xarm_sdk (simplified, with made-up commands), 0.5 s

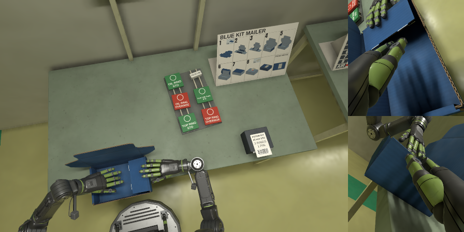R 368 -192 800, 8 69 -72, 5 72 69, 31, tips 55 104 74, 27 146 93, 4 154 102, -19 145 96, -41 121 86. L 354 60 870, 0 8 -100, -14 99 8, 18, tips 56 -104 75, 27 -144 97, 4 -131 121, -18 -145 97, -40 -123 85. Base. Camera 251 -264 1945, 33 -7 -94, -21 -98 0
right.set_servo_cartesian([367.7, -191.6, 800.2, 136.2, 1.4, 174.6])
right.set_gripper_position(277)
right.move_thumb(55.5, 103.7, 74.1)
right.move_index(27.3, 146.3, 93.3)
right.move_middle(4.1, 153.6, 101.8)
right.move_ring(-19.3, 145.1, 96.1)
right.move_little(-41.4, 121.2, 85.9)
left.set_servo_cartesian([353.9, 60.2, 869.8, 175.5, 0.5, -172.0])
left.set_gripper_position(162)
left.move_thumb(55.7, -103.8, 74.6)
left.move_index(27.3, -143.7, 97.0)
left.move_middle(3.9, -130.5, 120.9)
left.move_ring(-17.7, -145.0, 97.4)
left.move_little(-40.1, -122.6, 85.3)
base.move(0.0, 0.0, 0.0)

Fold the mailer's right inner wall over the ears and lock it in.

right.set_servo_cartesian([368.0, -190.7, 784.4, 139.3, -0.6, 174.3])
right.set_gripper_position(128)
right.move_thumb(55.5, 103.6, 74.1)
right.move_index(22.3, 131.7, 108.0)
right.move_middle(2.2, 146.5, 109.5)
right.move_ring(-17.3, 140.1, 102.1)
right.move_little(-38.1, 119.3, 89.9)
left.set_servo_cartesian([351.7, 8.7, 855.6, 176.6, -0.2, -172.5])
left.set_gripper_position(266)
left.move_thumb(55.0, -104.2, 74.3)
left.move_index(26.6, -145.5, 95.1)
left.move_middle(4.3, -153.5, 101.8)
left.move_ring(-17.8, -145.4, 97.0)
base.move(-0.1, 0.0, 0.0)
